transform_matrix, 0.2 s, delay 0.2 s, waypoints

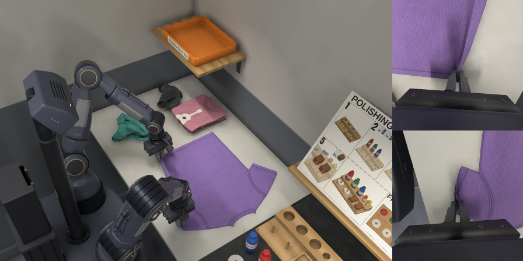R 307 -177 14, 6 0 -100, 100 1 6, 8. L 403 137 14, 6 0 -100, -100 0 -6, 7. Base. Camera -157 -914 1404, 40 57 -72, 83 -55 3
right matrix: -0.006 0.998 0.059 0.307 1.000 0.006 -0.001 -0.177 -0.001 0.059 -0.998 0.014; gripper: 0.008
left matrix: 0.003 -0.998 0.056 0.403 -1.000 -0.003 -0.003 0.137 0.003 -0.056 -0.998 0.014; gripper: 0.007
base: 0.000 0.000 0.000

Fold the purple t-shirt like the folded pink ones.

right matrix: 0.003 0.999 0.052 0.311 1.000 -0.003 -0.001 -0.178 0.000 0.052 -0.999 0.012; gripper: 0.003
left matrix: 0.005 -0.999 0.049 0.408 -1.000 -0.005 -0.002 0.138 0.002 -0.049 -0.999 0.012; gripper: 0.002
base: 0.000 0.000 -0.001
